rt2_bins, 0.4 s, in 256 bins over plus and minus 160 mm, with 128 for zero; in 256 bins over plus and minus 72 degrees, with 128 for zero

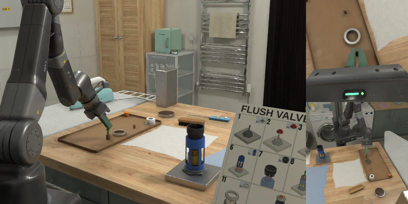R 598 12 926, 48 -26 -84, -48 -88 0, 7. Base. Camera -639 -662 1395, 90 35 -26, 36 -93 -1

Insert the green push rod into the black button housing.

0 124 117 174 128 128 124 246 128 128 128
